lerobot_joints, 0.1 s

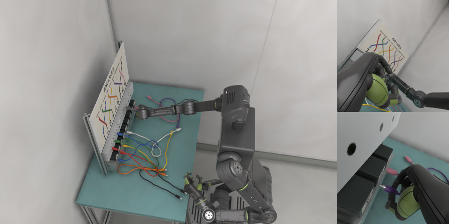R joints 52 16 -41 54 -5 -91 116, 651 -319 42, 34 -7 -94, -2 -100 7, 2, tips 18 34 106, 18 57 108, 6 45 63, -10 43 55, -22 42 50. L joints -48 14 28 134 143 -62 -30, 210 181 249, 8 -99 9, -87 -11 -49, 17, tips 17 -25 106, 17 -69 108, 6 -44 75, -10 -40 66, -21 -39 59. Torso joints 455. Base. Camera 174 1014 1746, 12 -63 -77, -98 -17 -2
{"right_j1.pos": 52.3, "right_j2.pos": 15.7, "right_j3.pos": -41.3, "right_j4.pos": 53.7, "right_j5.pos": -4.6, "right_j6.pos": -91.1, "right_j7.pos": 116.2, "right_grip.pos": 2, "right_thumb_x.pos": 18.3, "right_thumb_y.pos": 34.3, "right_thumb_z.pos": 106.3, "right_index_x.pos": 18.4, "right_index_y.pos": 57.5, "right_index_z.pos": 107.9, "right_middle_x.pos": 6.5, "right_middle_y.pos": 45.5, "right_middle_z.pos": 62.5, "right_ring_x.pos": -9.8, "right_ring_y.pos": 43.4, "right_ring_z.pos": 55.3, "right_little_x.pos": -22.0, "right_little_y.pos": 41.9, "right_little_z.pos": 50.4, "left_j1.pos": -48.3, "left_j2.pos": 13.6, "left_j3.pos": 28.5, "left_j4.pos": 134.3, "left_j5.pos": 142.7, "left_j6.pos": -62.1, "left_j7.pos": -30.5, "left_grip.pos": 18, "left_thumb_x.pos": 16.7, "left_thumb_y.pos": -24.5, "left_thumb_z.pos": 106.0, "left_index_x.pos": 17.0, "left_index_y.pos": -69.0, "left_index_z.pos": 107.8, "left_middle_x.pos": 6.4, "left_middle_y.pos": -43.8, "left_middle_z.pos": 74.5, "left_ring_x.pos": -9.8, "left_ring_y.pos": -40.1, "left_ring_z.pos": 65.8, "left_little_x.pos": -21.4, "left_little_y.pos": -39.1, "left_little_z.pos": 59.3, "t1.pos": 454.6, "forward.pos": 0.0, "left.pos": 0.0, "turn_left.pos": 0.0}

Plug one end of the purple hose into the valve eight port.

{"right_j1.pos": 52.9, "right_j2.pos": 15.2, "right_j3.pos": -41.4, "right_j4.pos": 52.3, "right_j5.pos": -4.7, "right_j6.pos": -90.4, "right_j7.pos": 116.1, "right_grip.pos": 0, "right_thumb_x.pos": 20.2, "right_thumb_y.pos": 45.9, "right_thumb_z.pos": 100.8, "right_index_x.pos": 21.4, "right_index_y.pos": 44.0, "right_index_z.pos": 100.0, "right_middle_x.pos": 6.5, "right_middle_y.pos": 45.5, "right_middle_z.pos": 62.8, "right_ring_x.pos": -9.9, "right_ring_y.pos": 43.5, "right_ring_z.pos": 55.5, "right_little_x.pos": -21.5, "right_little_y.pos": 41.9, "right_little_z.pos": 50.8, "left_j1.pos": -48.3, "left_j2.pos": 13.7, "left_j3.pos": 28.5, "left_j4.pos": 134.3, "left_j5.pos": 142.7, "left_j6.pos": -62.1, "left_j7.pos": -30.5, "left_grip.pos": 18, "left_thumb_x.pos": 16.6, "left_thumb_y.pos": -24.4, "left_thumb_z.pos": 106.1, "left_index_x.pos": 16.6, "left_index_y.pos": -69.0, "left_index_z.pos": 107.8, "left_middle_x.pos": 6.4, "left_middle_y.pos": -43.9, "left_middle_z.pos": 74.8, "left_ring_x.pos": -9.8, "left_ring_y.pos": -40.1, "left_ring_z.pos": 65.9, "left_little_x.pos": -20.9, "left_little_y.pos": -39.0, "left_little_z.pos": 58.7, "t1.pos": 454.6, "forward.pos": 0.0, "left.pos": 0.0, "turn_left.pos": 0.0}
